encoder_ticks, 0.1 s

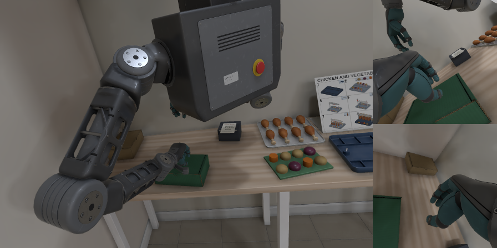R joints 20 22 -59 137 -1 -105 53, 346 -18 273, 1 0 -100, 99 16 1, 30, tips 15 24 124, 24 69 125, 7 70 126, -10 40 66. L joints -44 50 -31 130 58 3 -50, 204 74 136, 35 -42 -84, -52 65 -55, 20, tips 15 -29 124, 21 -64 125, 4 -66 125, -13 -65 122. Torso joints 626. Base. Camera -523 441 680, 79 -44 -42, -55 -82 -18
2278,2299,1381,3608,2036,855,2652,30,15,24,124,24,69,125,7,70,126,-10,40,66,1546,2614,1693,3530,2704,2086,1474,20,15,-29,124,21,-64,125,4,-66,125,-13,-65,122,626,0,0,2048

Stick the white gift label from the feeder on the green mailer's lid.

2291,2287,1394,3621,2056,826,2641,30,15,24,124,24,69,125,6,69,125,-10,40,66,1627,2549,1597,3482,2673,2113,1464,13,16,-36,122,21,-60,124,4,-63,124,-13,-66,122,625,0,0,2048
